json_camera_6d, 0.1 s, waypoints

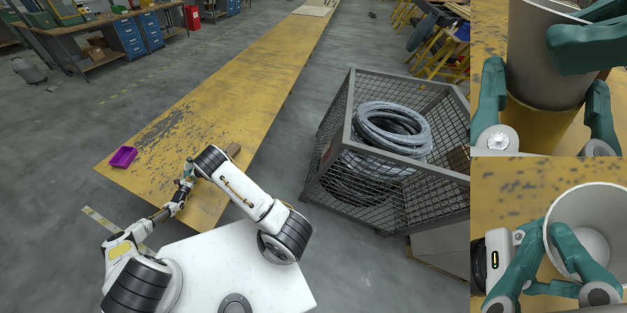R -262 89 889, -76 12 63, 28 -82 49, 4. L -258 103 937, 27 -81 52, 96 22 -16, 72. Camera 900, 0 -62 -79
{"right": {"position": [-0.262, 0.089, 0.889], "rotation": [-0.581, -0.555, -0.595, 0.281, -0.823, 0.493], "gripper": 0.004}, "left": {"position": [-0.258, 0.103, 0.937], "rotation": [-0.013, -0.546, -0.838, 0.962, 0.223, -0.160], "gripper": 0.072}}

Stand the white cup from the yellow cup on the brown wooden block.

{"right": {"position": [-0.264, 0.085, 0.883], "rotation": [-0.580, -0.539, -0.611, 0.272, -0.835, 0.478], "gripper": 0.000}, "left": {"position": [-0.257, 0.111, 0.948], "rotation": [-0.017, -0.576, -0.817, 0.961, 0.216, -0.172], "gripper": 0.072}}
